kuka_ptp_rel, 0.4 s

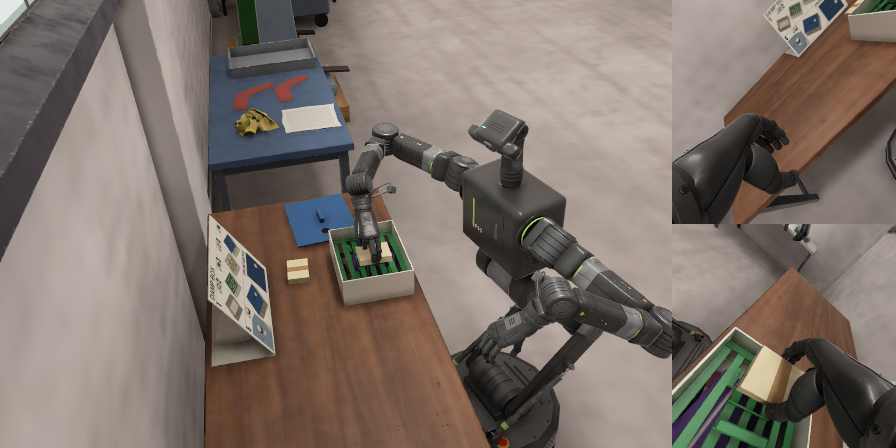R joints 108 70 -102 121 113 -56 -31, 373 -198 154, 0 0 -100, 25 97 0, 69, tips 15 6 125, 24 89 126, 6 89 125, -10 42 56, -22 42 51. L joints 137 108 -105 129 98 -81 -1, 309 388 214, 0 0 -100, -90 44 0, 40, tips 15 -19 125, 21 -74 125, 4 -75 125, -12 -75 121, -28 -76 109. Torso joints 266. Base. Camera 1015 1189 1356, -29 -76 -58, -91 40 -7

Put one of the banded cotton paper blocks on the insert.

R: PTP_REL {A1 -2.52, A2 0.19, A3 -0.94, A4 0.39, A5 -2.10, A6 2.34, A7 -0.65}
R: GRIP(54.0)
L: GRIP(40.5)
